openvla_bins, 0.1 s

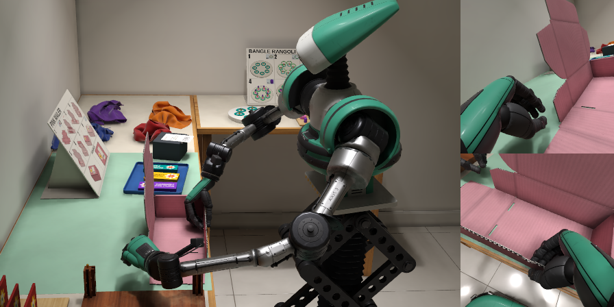R -77 210 1896, 29 96 -6, -96 28 -5, 5, tips 15 38 125, 21 58 125, 4 57 125, -13 57 122, -28 58 110. L -224 270 1648, -16 44 89, 65 72 -24, 4, tips 15 -35 124, 21 -55 126, 4 -53 126, -13 -58 121, -28 -55 110. Base. Camera 1688, 3 -94 -35

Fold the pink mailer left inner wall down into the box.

128 128 128 127 128 127 0 128 128 128 128 127 128 128 129 128 128 126 128 128 127 128 124 126 135 129 130 130 0 128 127 128 128 129 128 128 128 128 128 129 128 128 128 128 128 128 128
